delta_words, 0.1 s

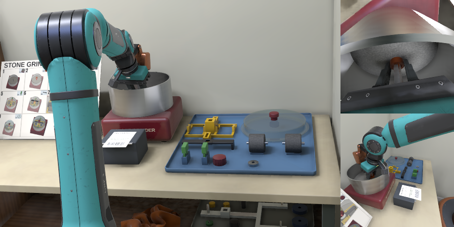R -154 475 1535, 18 90 39, -91 0 42, 35. Camera 1369, -4 34 94, 99 11 0

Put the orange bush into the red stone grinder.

R down 2 close 35
